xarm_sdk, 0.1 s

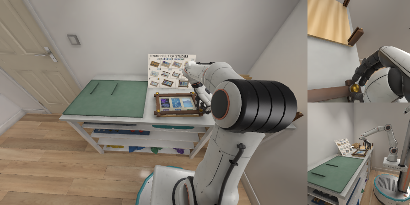R 538 -93 71, -1 0 -100, -44 -90 0, 26, tips 21 43 176, 33 90 178, 9 90 177, -14 57 94, -30 55 84. Base. Camera 22 168 608, 70 10 -71, 15 -99 0
arm.set_servo_cartesian([537.6, -93.1, 71.3, 180.0, 0.4, -25.9])
arm.set_gripper_position(162)
arm.move_thumb(21.1, 42.7, 176.5)
arm.move_index(33.3, 90.0, 177.8)
arm.move_middle(8.5, 90.1, 177.5)
arm.move_ring(-13.9, 56.7, 94.0)
arm.move_little(-30.1, 55.4, 84.2)
base.move(0.0, 0.0, 0.0)

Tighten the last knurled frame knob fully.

arm.set_servo_cartesian([537.5, -92.3, 72.7, 179.7, 0.1, 0.9])
arm.set_gripper_position(161)
arm.move_thumb(21.2, 42.2, 176.8)
arm.move_middle(8.5, 90.2, 177.4)
arm.move_ring(-14.0, 57.1, 93.5)
arm.move_little(-30.5, 55.6, 84.0)
